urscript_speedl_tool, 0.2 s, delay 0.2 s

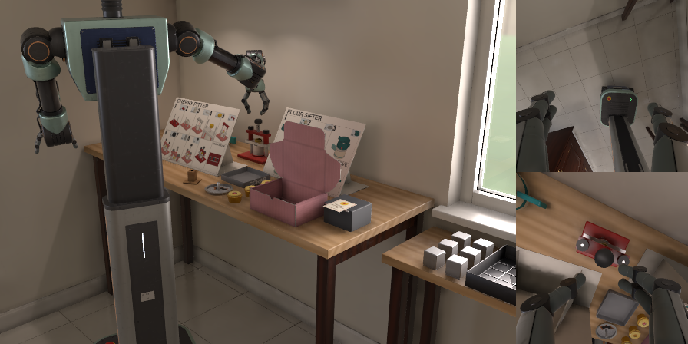R -17 565 2498, 1 100 0, 94 -1 -35, 46, tips 0 -32 145, 12 31 146, -12 31 146. L -824 637 2203, 0 100 0, 93 0 37, 126, tips 0 75 145, 12 -74 147, -12 -74 147. Base. Camera 796, 0 32 95, 100 1 0

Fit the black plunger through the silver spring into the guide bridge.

speedl(in_tool([-0.077, -0.019, -0.028, 0.00, 0.00, 0.00]), a=5) # right
rq_move(163) # right
set_thumb([0.000, 0.000, 0.000]) # right
set_index([0.000, 0.000, 0.000]) # right
set_middle([0.000, 0.000, 0.000]) # right
speedl(in_tool([-0.002, 0.000, -0.001, 0.00, 0.00, 0.00]), a=5) # left
rq_move(0) # left
set_thumb([0.000, 0.000, 0.000]) # left
set_index([0.000, 0.000, 0.000]) # left
set_middle([0.000, 0.000, 0.000]) # left
set_base([0.000, 0.000, 0.00])
